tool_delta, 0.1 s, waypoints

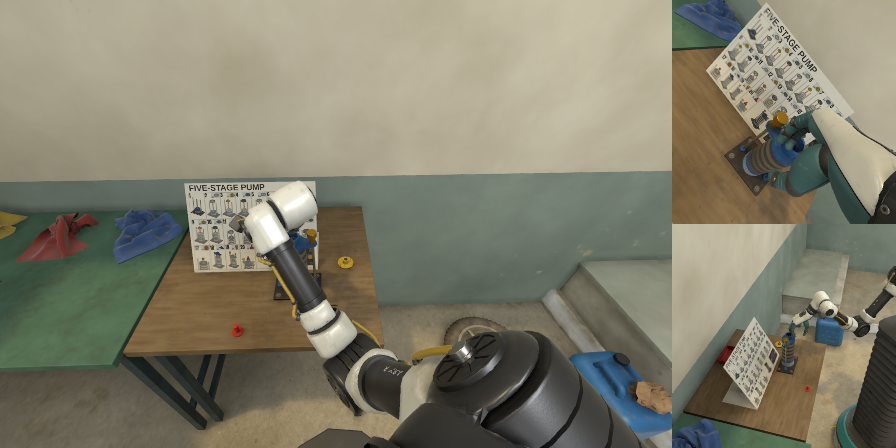R -133 501 498, -1 100 0, -40 0 92, 36, tips 15 21 125, 24 73 125, 7 72 125, -10 40 66, -21 39 60. Base. Head -42 41. Camera 756, 0 65 76, 100 0 0

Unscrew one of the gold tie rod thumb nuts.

R443518482500499556501t500500500i500500500m500500500r500500500l500500499 B500500500 E504500
